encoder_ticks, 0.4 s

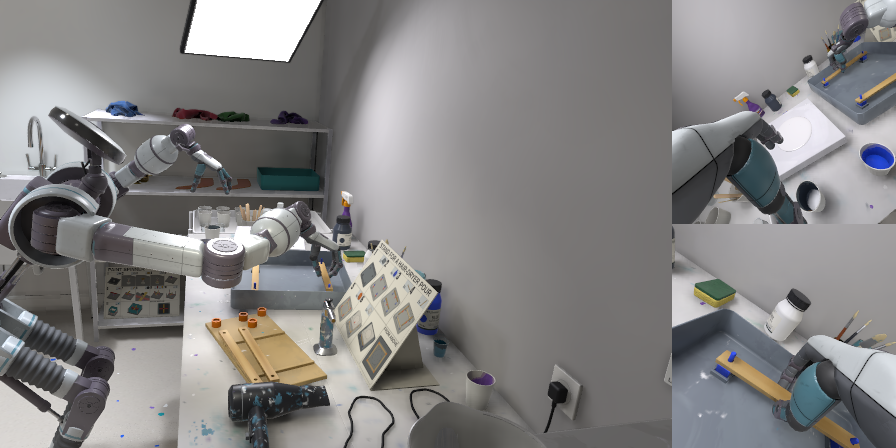R joints 118 23 -79 80 46 -80 62, 951 -33 851, 2 -5 -100, 99 -12 3, 17, tips 22 37 153, 29 75 154, 7 74 153. L joints 47 78 25 124 85 -92 21, 562 463 1047, 0 1 -100, -99 17 0, 119, tips 21 14 152, 30 -130 154, 6 -130 154. Torso joints 275. Base. Camera 422 -1787 1560, 29 92 -27, 96 -28 8
3394,2313,1151,2953,2573,1137,2754,17,22,37,153,29,75,154,7,74,153,2579,2930,2336,3464,3012,999,2285,119,21,14,152,30,-130,154,6,-130,154,275,0,0,2048

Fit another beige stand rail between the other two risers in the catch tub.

3391,2314,1145,2953,2572,1142,2757,3,24,71,140,29,55,146,7,61,147,2580,2934,2332,3462,3014,1003,2286,119,21,13,152,30,-130,154,6,-130,154,274,0,0,2048
